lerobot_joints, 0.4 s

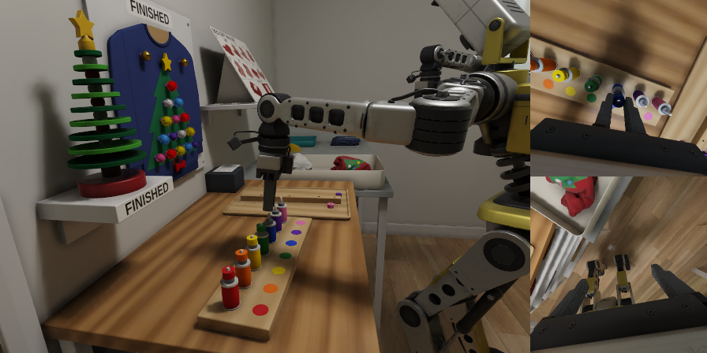R joints 116 48 -87 126 -63 97 -99, 306 -151 245, 0 0 -100, 0 -100 0, 110. L joints 102 113 -95 95 -97 90 -153, 240 628 116, 9 8 -99, 70 -71 0, 20. Torso joints 381. Base. Camera -279 989 356, 80 -54 -27, -58 -82 -5
{"right_j1.pos": 115.6, "right_j2.pos": 47.7, "right_j3.pos": -86.8, "right_j4.pos": 126.3, "right_j5.pos": -62.9, "right_j6.pos": 97.2, "right_j7.pos": -99.1, "right_grip.pos": 100, "left_j1.pos": 101.6, "left_j2.pos": 112.8, "left_j3.pos": -94.8, "left_j4.pos": 95.2, "left_j5.pos": -97.1, "left_j6.pos": 90.1, "left_j7.pos": -153.3, "left_grip.pos": 18, "t1.pos": 380.9, "forward.pos": 0.0, "left.pos": 0.0, "turn_left.pos": 0.0}

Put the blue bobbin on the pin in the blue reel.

{"right_j1.pos": 115.4, "right_j2.pos": 47.7, "right_j3.pos": -86.9, "right_j4.pos": 126.4, "right_j5.pos": -63.1, "right_j6.pos": 97.0, "right_j7.pos": -99.1, "right_grip.pos": 100, "left_j1.pos": 104.8, "left_j2.pos": 113.1, "left_j3.pos": -97.1, "left_j4.pos": 95.1, "left_j5.pos": -98.1, "left_j6.pos": 90.7, "left_j7.pos": -155.1, "left_grip.pos": 9, "t1.pos": 382.1, "forward.pos": -0.1, "left.pos": 0.0, "turn_left.pos": 0.0}
